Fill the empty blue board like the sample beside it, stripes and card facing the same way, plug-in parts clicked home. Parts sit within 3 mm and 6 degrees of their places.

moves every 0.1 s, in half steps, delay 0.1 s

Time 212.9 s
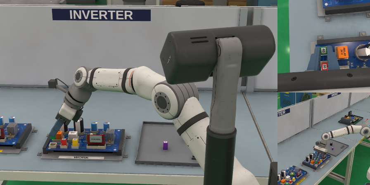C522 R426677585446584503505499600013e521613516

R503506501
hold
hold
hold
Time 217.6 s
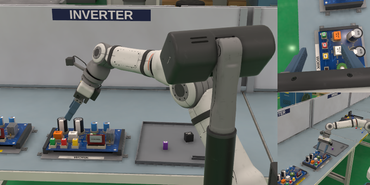C522 R442656584447585502505500600077e532602511

hold
hold
hold
hold
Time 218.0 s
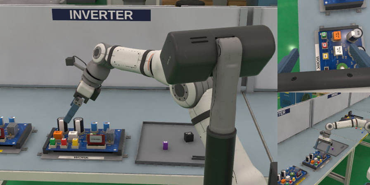C522 R442656584447585502505500600110e532602511

hold
hold
hold
hold
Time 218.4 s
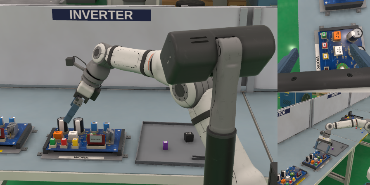C522 R442656584447585502505500600110e532602511

hold
hold
hold
hold
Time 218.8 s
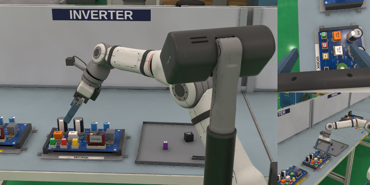C522 R442656584447585502505500600110e532602511

done
